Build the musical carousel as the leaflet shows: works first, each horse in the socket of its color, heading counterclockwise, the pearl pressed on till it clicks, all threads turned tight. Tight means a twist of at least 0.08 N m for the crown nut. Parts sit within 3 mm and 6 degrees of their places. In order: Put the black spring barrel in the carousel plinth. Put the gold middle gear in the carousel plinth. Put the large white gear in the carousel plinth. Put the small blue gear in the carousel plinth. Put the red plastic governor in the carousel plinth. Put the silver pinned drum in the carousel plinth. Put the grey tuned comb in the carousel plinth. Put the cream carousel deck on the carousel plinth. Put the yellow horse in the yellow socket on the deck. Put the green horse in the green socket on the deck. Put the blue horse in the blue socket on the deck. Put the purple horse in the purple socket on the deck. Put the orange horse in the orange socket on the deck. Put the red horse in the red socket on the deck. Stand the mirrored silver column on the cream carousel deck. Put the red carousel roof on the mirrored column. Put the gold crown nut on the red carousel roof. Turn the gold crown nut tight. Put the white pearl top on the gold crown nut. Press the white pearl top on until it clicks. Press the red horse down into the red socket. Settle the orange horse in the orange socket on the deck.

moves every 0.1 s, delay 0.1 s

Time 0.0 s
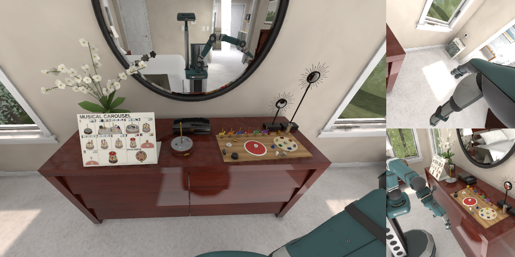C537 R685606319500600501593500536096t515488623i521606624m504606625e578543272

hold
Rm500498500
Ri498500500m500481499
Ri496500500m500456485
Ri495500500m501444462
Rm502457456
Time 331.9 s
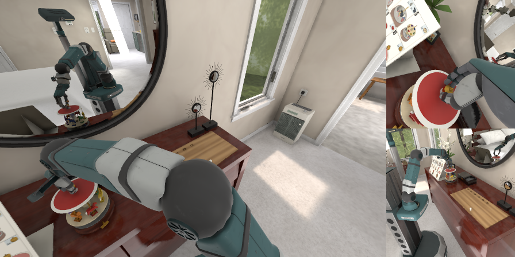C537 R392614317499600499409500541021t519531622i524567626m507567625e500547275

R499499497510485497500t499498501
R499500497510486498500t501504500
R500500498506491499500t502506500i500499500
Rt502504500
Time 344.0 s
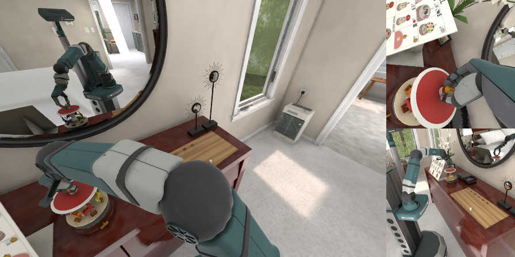C537 R392615317503599515402500518018t515530624i524562625m506564625e500547274

R501499502491513503500
R501499502491514503500t503520493i499491497m500489496
R501499503491514503500t505522492i498490496m500488495
R501499503492513504500t506524491i498489496m500486494
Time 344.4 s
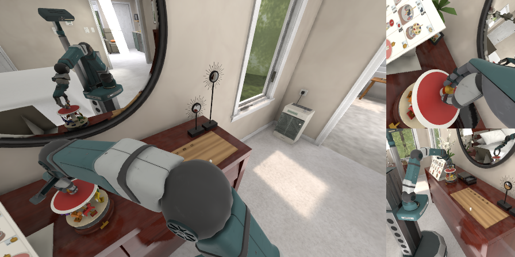C537 R392615317501600503406500535017t512530624i524561625m506565625e500547275

R502499503492512504500t507525491
R502500503492512504500t509525491
R502500503493511504500
R502500503495508503500
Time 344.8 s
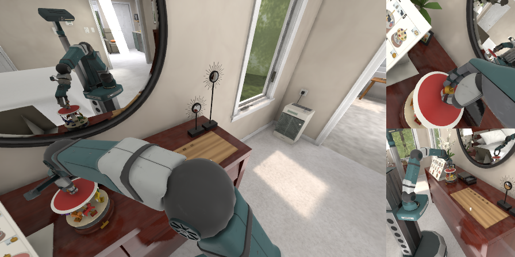C537 R392615317495599491415500552017t512531624i524559625m507565625e501546275

hold
R502500502499502501500
hold
hold
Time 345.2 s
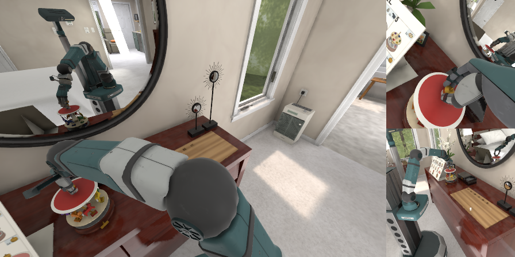C537 R392615317490599487419499558016t514531624i524559625m507565625e502546275

R501500500500500500500
hold
R501500501
Rt508524491i498492497m499484494
Rt507521493i498493498m499486495
R501500502503496497500t503509498i499497499m499494498
R501499502506490495500t500499500i500501500m500501500
R501500501509487495500t499497500i500502500m500503500
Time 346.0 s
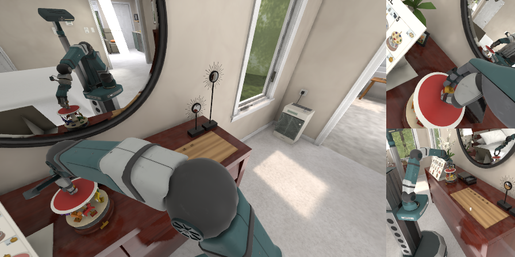C537 R392615317492599489417499556017t514531624i524560625m507565625e501546275

R501500500509486495500t499497500i500503500m500504500
R500500499509485495500
R500500499510485496500i500500499m500499500
R500500498510485497500m500499500
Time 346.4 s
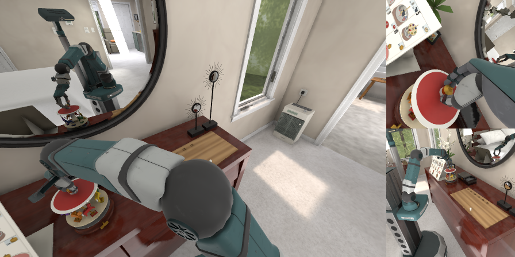C537 R392615317501600502407500537024t514527624i524564625m507569625e500547275

R500500497510486498500
R500500498507490498500
hold
hold
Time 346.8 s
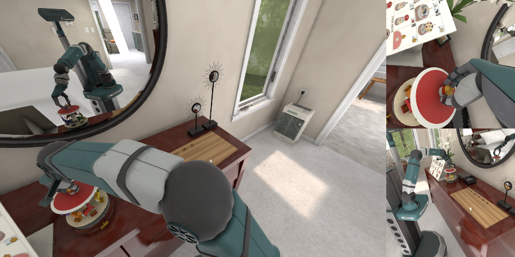C537 R392615317503599516402500518024t514527624i524564625m507568625e500547274

Ri499499500
hold
hold
Ri500498500
R500499499
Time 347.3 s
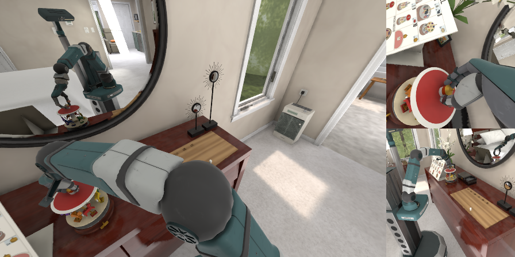C537 R392615317503599516402500517024t514527624i524564625m507568625e500547274

hold
Ri500499499
hold
Rt501505500i500501500m500495500
Ri500503501
Rt501505500m500494500
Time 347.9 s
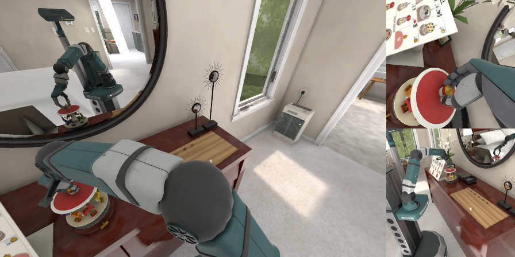C537 R392615317503599516402500517023t514528624i524563624m507567625e500547274

Rt501507498i499499500m499496498
Rt502516495i499493498m499492496
Rt503525491i498488497m499488494
Rt503525491i499490497
Ri499490497m499487495
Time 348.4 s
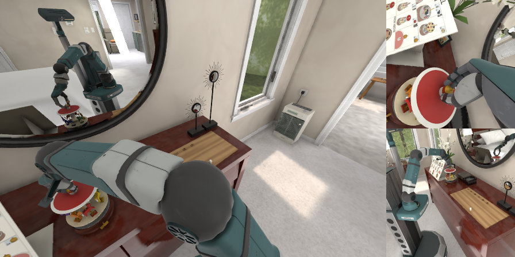C537 R392615317503599516402500517018t515531624i524562625m506565625e500547274

Rt502519494i499493498m500489496
Rt502520493
Rt501517494i499495498m500490496
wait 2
R500500501499502501500
R500500501495507501500
R500499502492511502500t501519494i499494499
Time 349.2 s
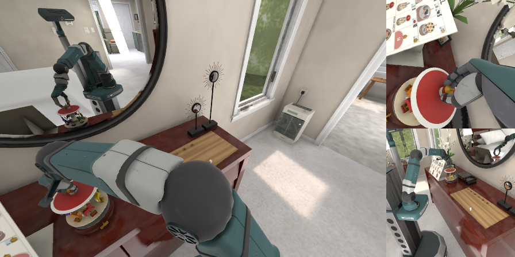C537 R392615317503599515402500518018t515531624i524562624m506565625e500547274

R500500502491513503500t502519494
R501500502491514503500t503521493i498493498m500489495
R501500503491514503500t505524492i498492497m500487495
R501500503492513504500t506525491m499486494
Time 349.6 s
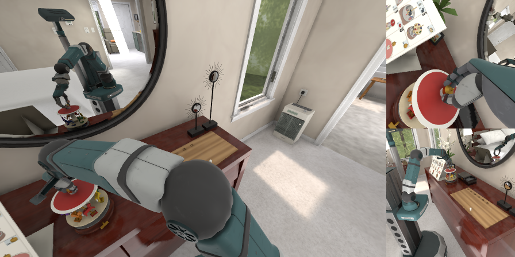C537 R392615317501600502407500536017t511531624i524561625m506565625e500547275

R502500503492513504500t508525491
R502500503493512504500
R502500503494510503500
R502500503496507503500
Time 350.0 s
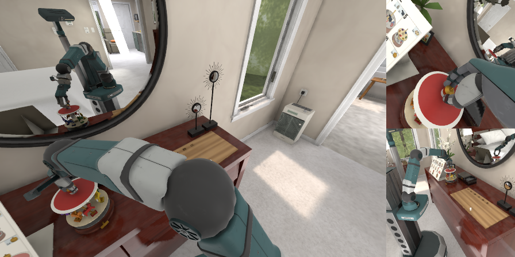C537 R392615317495599491414500551017t509531623i524560624m506566625e501546275

hold
hold
hold
R500500500500500500500
hold
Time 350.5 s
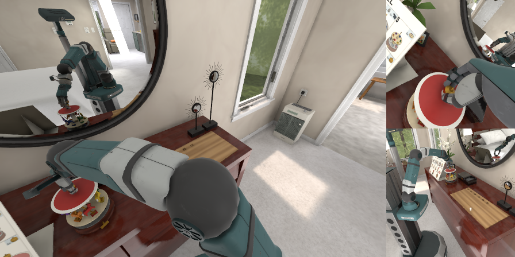C537 R392615317490599487418499558016t512532624i524560624m506566625e502546275

R501500501
hold
R501500502501499499500t505517494i499495498m500489496
R501500502504494497500t501505499i500499500m500497499
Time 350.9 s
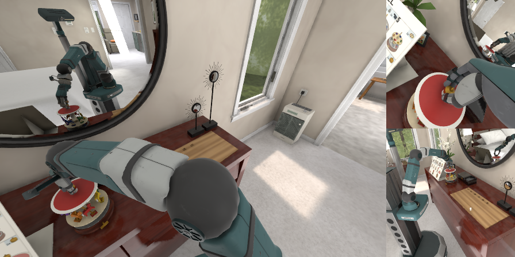C537 R392615316490599488418499558016t513532624i523560624m506566625e502546275

R501500502507489495500t500499500i500501500m500501500
R501500501508487495500t499497500i500503500m499503500
R500500501509486495500
R500500500510485495500m500502500
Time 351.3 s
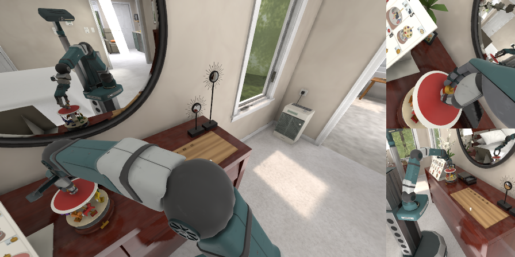C537 R392615317498600497410500543022t513529624i524563625m506568625e501546275

R500500498510485496500m500499500
R500500497510486497500
R500500498509487498500
R500500499506492499500
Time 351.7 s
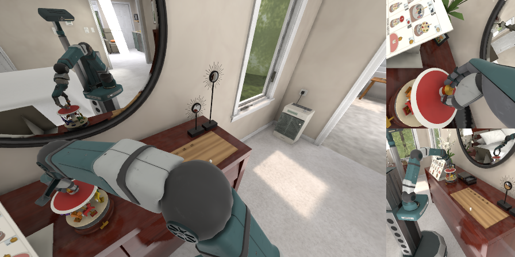C537 R392615317503599513402500522023t513528624i524564625m506568625e500547275

hold
Ri499498500
Ri499498499
Rt500495500i499503500m500504500
Rt501494500i500506500
Rt502494500i500507501
